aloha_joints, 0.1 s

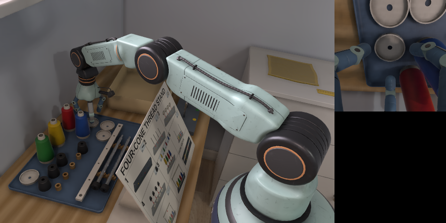R joints 25 71 40 3 64 -89, 620 -293 57, 0 0 -100, 45 89 0, 64, tips 0 -40 146, 35 20 146, -34 20 146. Torso joints 305. Base. Camera 185 462 751, 13 -78 -61, -96 -24 10
[0.431, 1.235, 0.703, 0.047, 1.115, -1.558, 0.45, 0.000, -0.040, 0.146, 0.035, 0.020, 0.146, -0.034, 0.020, 0.146, 0.305, 0.000, 0.000, 0.000]

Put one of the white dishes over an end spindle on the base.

[0.431, 1.256, 0.690, 0.048, 1.107, -1.559, 0.45, 0.000, -0.039, 0.146, 0.035, 0.020, 0.146, -0.034, 0.020, 0.146, 0.305, 0.000, 0.000, 0.000]
